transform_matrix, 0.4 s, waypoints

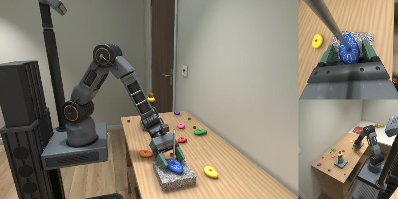R 429 -329 867, 25 -79 -55, -95 -30 0, 71. Base. Camera 214 -891 1294, 21 93 -29, 97 -23 -2
matrix: 0.163 -0.954 0.254 0.429 -0.528 -0.301 -0.794 -0.329 0.834 -0.005 -0.552 0.867; gripper: 0.071
base: 0.000 0.000 0.000

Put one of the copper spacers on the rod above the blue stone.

matrix: 0.059 -0.913 0.405 0.421 -0.476 -0.382 -0.792 -0.240 0.877 -0.146 -0.457 0.986; gripper: 0.036
